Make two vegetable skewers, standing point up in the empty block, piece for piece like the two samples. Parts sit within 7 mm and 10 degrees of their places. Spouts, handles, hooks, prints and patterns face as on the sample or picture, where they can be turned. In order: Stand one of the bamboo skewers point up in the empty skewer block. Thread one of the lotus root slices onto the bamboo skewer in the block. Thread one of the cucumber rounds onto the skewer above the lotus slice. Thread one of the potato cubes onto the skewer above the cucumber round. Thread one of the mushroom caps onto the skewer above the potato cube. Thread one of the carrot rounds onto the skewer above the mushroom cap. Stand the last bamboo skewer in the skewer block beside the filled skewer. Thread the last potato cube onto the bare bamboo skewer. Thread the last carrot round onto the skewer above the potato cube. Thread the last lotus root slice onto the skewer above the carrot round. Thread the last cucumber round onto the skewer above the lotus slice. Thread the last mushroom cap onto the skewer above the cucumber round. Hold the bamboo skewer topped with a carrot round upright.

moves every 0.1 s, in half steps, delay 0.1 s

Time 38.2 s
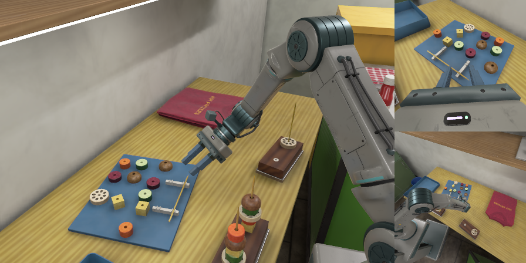C532 R489644433430562465450493586046e554543399

R405504459501468486500
R412504461502470487500
R423502468502474487500
R444500477501480492500
R466502484502488496503
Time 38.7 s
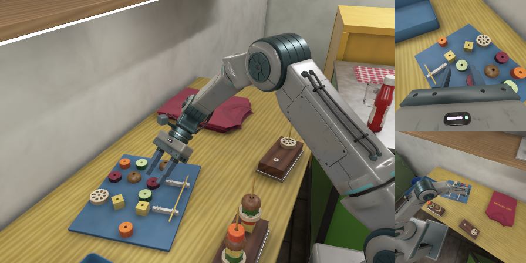C532 R467645423450570450429500571046e537551395

R485500494
R496500498500498500500
R500500500
hold
hold
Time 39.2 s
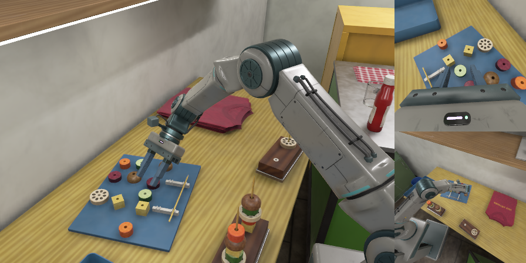C532 R465645423451571449427500569049e535552395

hold
hold
R495510494
R492524488
R489542483
R490554485500500500497
